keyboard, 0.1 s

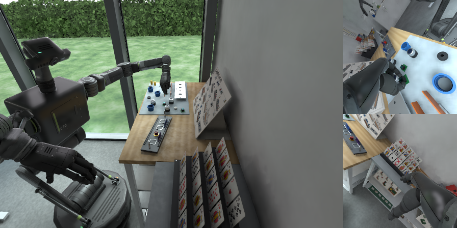R -298 421 324, 1 100 0, 99 -1 16, 96, tips 15 -12 123, 21 106 124, 4 106 125, -13 107 122, -28 104 102. L -57 577 1177, 17 98 -5, 27 0 96, 4, tips 15 -33 124, 16 -61 125, 6 -44 65, -10 -40 58, -21 -41 53. Base. Camera 654, -1 55 83, 100 3 0

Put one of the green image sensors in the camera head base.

L> x4 index 0 -1 1 middle 0 -1 -1 little 0 0 -1
